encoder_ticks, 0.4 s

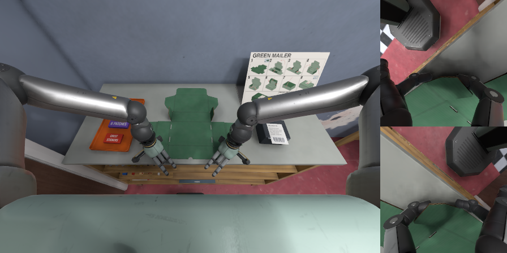R joints 93 39 -123 127 -59 -13 38, 354 -163 826, -5 7 -100, -69 72 8, 42, tips 0 -31 130, 23 103 129, 0 29 131, -23 103 129. L joints 92 38 -122 125 -61 -12 37, 361 160 824, -5 -5 -100, 71 70 -7, 43, tips 0 32 130, 23 -102 129, 0 -29 131, -23 -103 129. Torso joints 752. Base. Head 0 57. Camera 124 0 1465, 54 0 -84, 0 -100 0
3107,2496,650,3488,1374,1903,2476,42,0,-31,130,23,103,129,0,29,131,-23,103,129,3099,2476,662,3468,1358,1910,2466,43,0,32,130,23,-102,129,0,-29,131,-23,-103,129,752,0,0,2048,2048,2696

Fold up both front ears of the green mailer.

3143,2459,681,3515,1340,1946,2466,42,0,-30,129,23,103,129,0,29,131,-23,103,129,3133,2443,692,3493,1327,1956,2443,42,0,31,129,23,-102,129,0,-30,131,-23,-103,129,752,0,0,2048,2048,2696
